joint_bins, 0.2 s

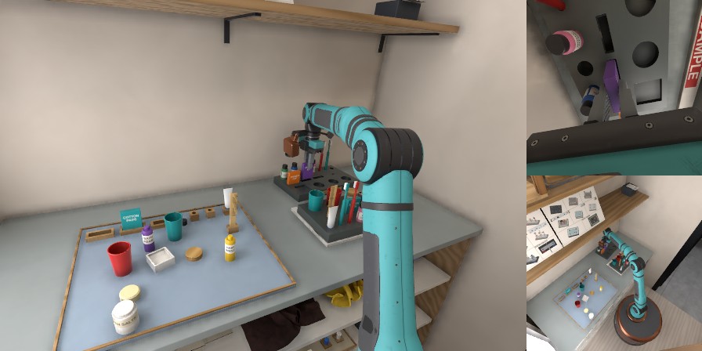R joints 19 21 77 0 82 -114, 823 -266 102, 0 0 -100, -100 -8 0, 14. Camera -88 405 557, 81 -41 -42, -43 -90 5

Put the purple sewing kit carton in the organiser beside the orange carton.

128 128 128 128 128 128 29
